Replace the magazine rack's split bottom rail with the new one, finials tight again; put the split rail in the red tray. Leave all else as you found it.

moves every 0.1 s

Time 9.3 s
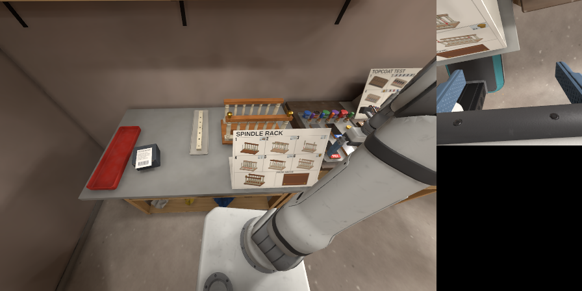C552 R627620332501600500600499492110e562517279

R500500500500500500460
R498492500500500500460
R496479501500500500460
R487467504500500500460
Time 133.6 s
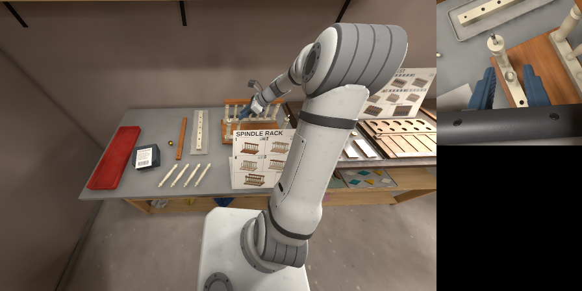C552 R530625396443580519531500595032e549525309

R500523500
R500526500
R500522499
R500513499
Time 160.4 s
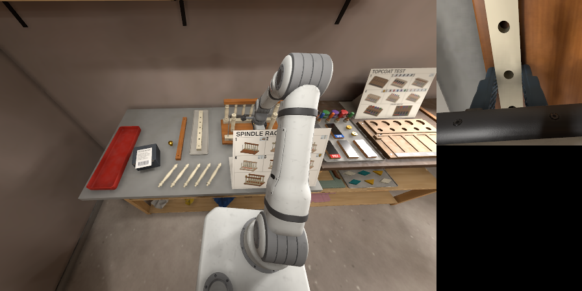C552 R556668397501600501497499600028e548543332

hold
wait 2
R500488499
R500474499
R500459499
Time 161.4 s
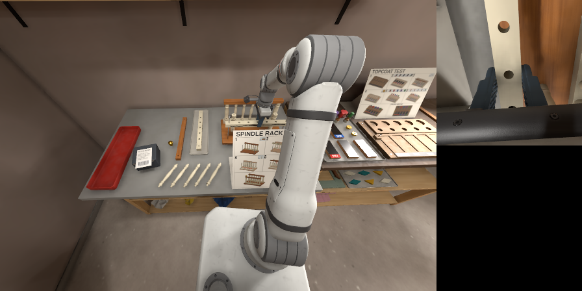C552 R556637397501600501497499600028e547531318

R500445500
R500451500
R501458499500501500500
R507467494500503500500
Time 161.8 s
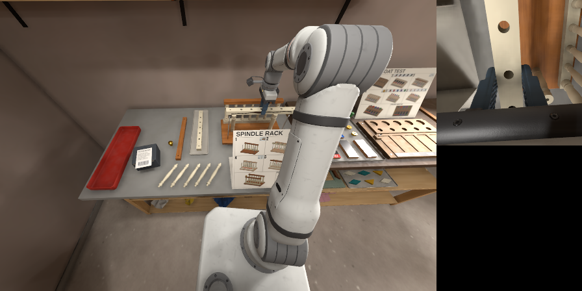C552 R556618397501600501497499600028e546526310

R515474487500506500500
R527483478500509501500
R535490472499511500500
R532495474499507500500
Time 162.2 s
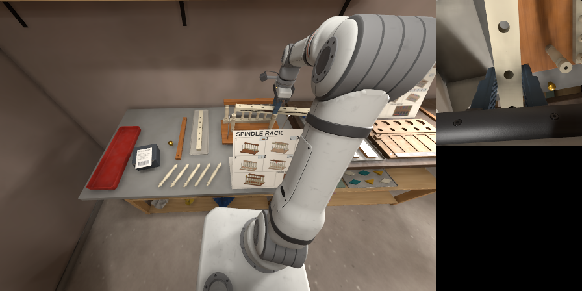C552 R569610387501600500511500599028e549522301

R524497481
R513499490
hold
hold
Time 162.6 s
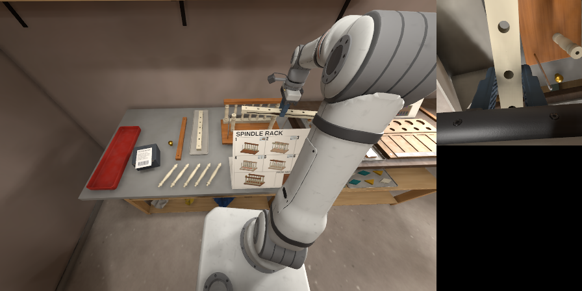C552 R574609383501600500512500599028e550521298

hold
R500499500
B500500504
B499500511
B498500521
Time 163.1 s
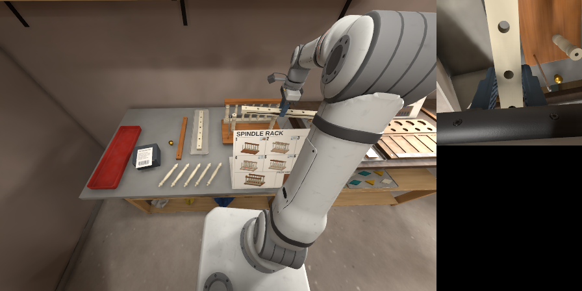C552 R574609383501600500512500599028e550521297

B497500532
R499499500 B497501542
B497501552
R499500500 B496501562
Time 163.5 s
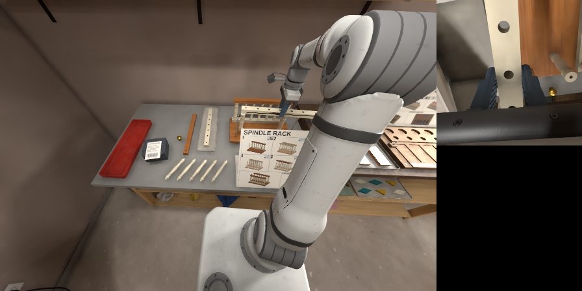C552 R573609383501600500512500599028e551521298

B495502571
R499499500 B494503579
R499499500 B494504588
B494505597
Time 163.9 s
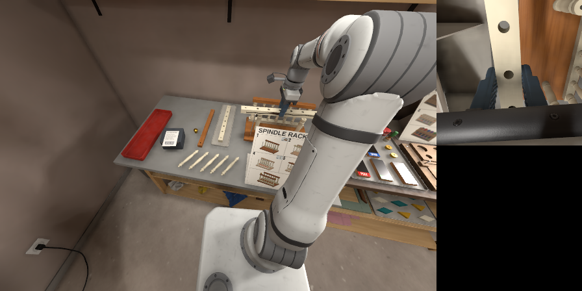C552 R573609383501600500512500599028e551521298

R499500500 B494506603
B493507608
B494508613
R499499500 B494510617
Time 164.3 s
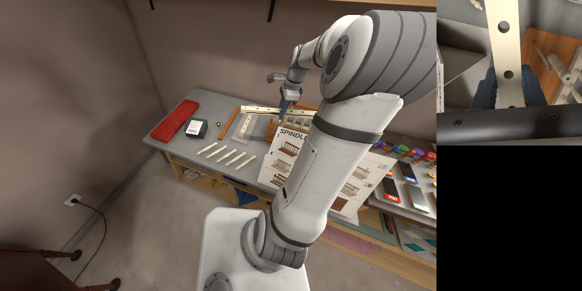C552 R573609383501600500512500599028e551521298

B494511621
B494512624
B495515623
B495516623
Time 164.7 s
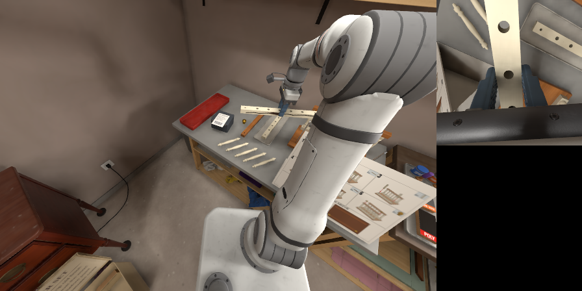C552 R573609383501600500512500599028e552521297

B496517624
R500499499501500500500 B498520618
B497520611
B496519610
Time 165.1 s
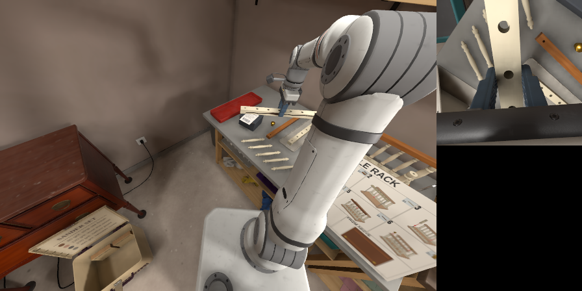C552 R573610383501600500512500599028e550521297

B498523599
R497501503 B497523586
B494521582
B496525575
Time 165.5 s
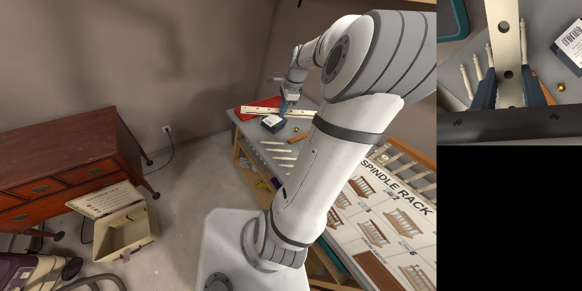C552 R573609384500600501512499599028e550521298

R497501503 B496526566
B495525562
B496527553
B496529540
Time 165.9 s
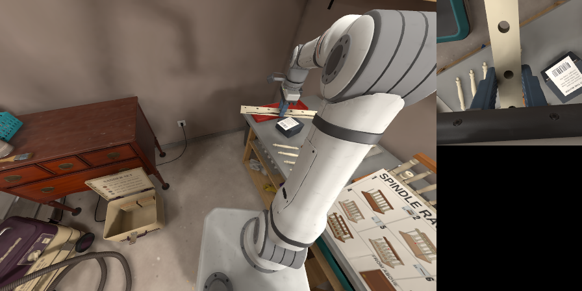C552 R573609383501600501512499599028e551520297

R500501501 B496529530
B497529523
hold
R500500501
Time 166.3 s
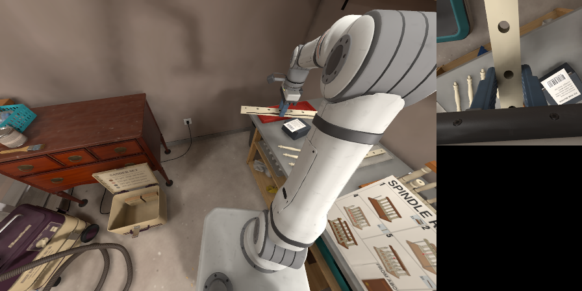C552 R573609383501600500512499599028e550520297

hold
R500499499500501500500
hold
hold
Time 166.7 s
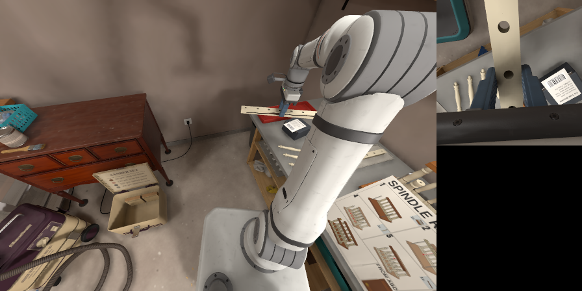C552 R573609383501600500512500599028e550521297

hold
B500500500
B502500502
B504500507
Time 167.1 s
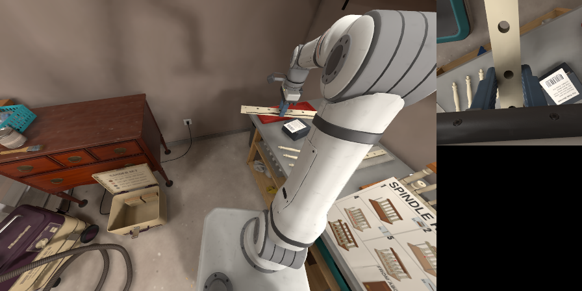C552 R573609383501600500512499599028e550521297

B509500514
B516501520
B524501525
B531501531
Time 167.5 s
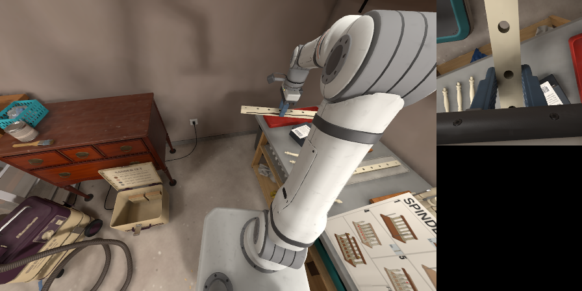C552 R573609383501600501512499599028e550521296

R499500501 B536501536
B540502541
B543503546
B546503548
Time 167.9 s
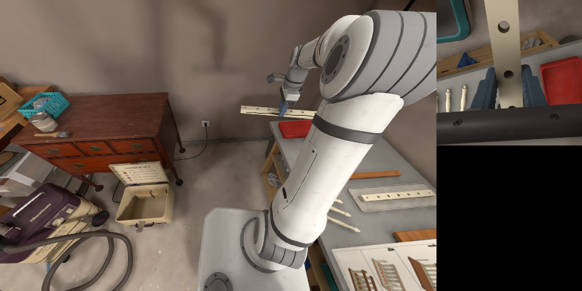C552 R573609383501600500512499599028e551521295

B549504550
B550505551
B550505552
B549507549
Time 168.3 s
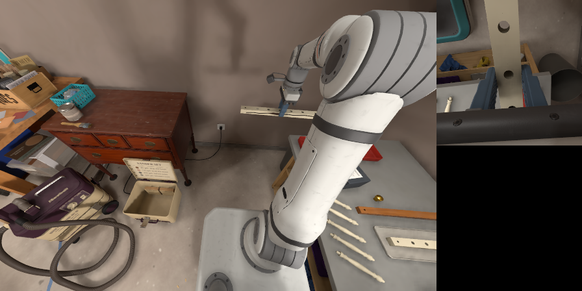C552 R573609383501600500512499599028e550521295

B548508545
B544509542
R500499499 B540510536
B536511529
